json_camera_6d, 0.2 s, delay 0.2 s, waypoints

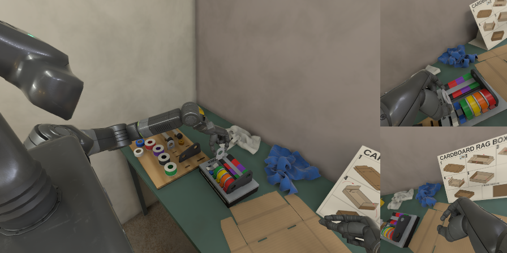R 371 254 532, -50 16 85, 85 -9 52, 3, tips 15 33 124, 16 60 125, 6 44 74, -10 40 66, -21 39 60. L 128 101 835, 15 90 40, -87 32 -39, 24, tips 15 -20 124, 15 -73 125, 6 -44 67, -9 -41 60, -21 -40 55. Base. Camera 741, -3 -80 -60
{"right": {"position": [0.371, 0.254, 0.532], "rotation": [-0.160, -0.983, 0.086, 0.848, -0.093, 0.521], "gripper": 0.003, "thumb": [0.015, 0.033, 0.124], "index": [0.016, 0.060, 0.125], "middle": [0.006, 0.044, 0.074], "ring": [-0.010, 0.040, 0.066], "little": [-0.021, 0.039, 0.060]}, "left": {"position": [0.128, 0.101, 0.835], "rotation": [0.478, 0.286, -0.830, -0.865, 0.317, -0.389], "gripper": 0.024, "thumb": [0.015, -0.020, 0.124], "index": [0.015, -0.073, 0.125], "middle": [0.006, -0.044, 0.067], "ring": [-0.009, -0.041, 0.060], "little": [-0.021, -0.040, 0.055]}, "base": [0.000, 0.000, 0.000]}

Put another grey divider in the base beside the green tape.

{"right": {"position": [0.370, 0.254, 0.531], "rotation": [-0.165, -0.983, 0.080, 0.851, -0.101, 0.516], "gripper": 0.004, "thumb": [0.016, 0.033, 0.123], "index": [0.016, 0.060, 0.125], "middle": [0.006, 0.043, 0.075], "ring": [-0.010, 0.040, 0.066], "little": [-0.021, 0.039, 0.059]}, "left": {"position": [0.118, 0.149, 0.838], "rotation": [0.469, 0.286, -0.836, -0.869, 0.318, -0.379], "gripper": 0.009, "thumb": [0.015, -0.025, 0.124], "index": [0.016, -0.068, 0.124], "middle": [0.006, -0.044, 0.067], "ring": [-0.010, -0.041, 0.060], "little": [-0.020, -0.040, 0.056]}, "base": [-0.001, 0.001, 0.000]}
